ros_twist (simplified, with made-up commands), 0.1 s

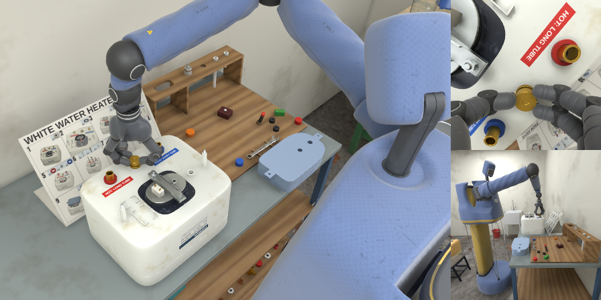R 683 100 216, 3 -2 -100, 77 64 1, 22, tips 0 -25 158, 15 18 159, -15 21 160. Base. Camera -83 526 1113, 50 -51 -70, -67 -74 7

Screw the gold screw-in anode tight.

twist: {linear: {x: -0.002, y: -0.004, z: -0.002}, angular: {x: 0.06, y: -0.05, z: -0.87}}
gripper: {position: 0.006}
thumb: {thumb_x: 0.000, thumb_y: -0.036, thumb_z: 0.013}
index: {index_x: 0.000, index_y: 0.018, index_z: 0.010}
middle: {middle_x: 0.000, middle_y: 0.030, middle_z: 0.010}
cmd_vel: {linear: {x: 0.000, y: 0.000}, angular: {z: 0.00}}
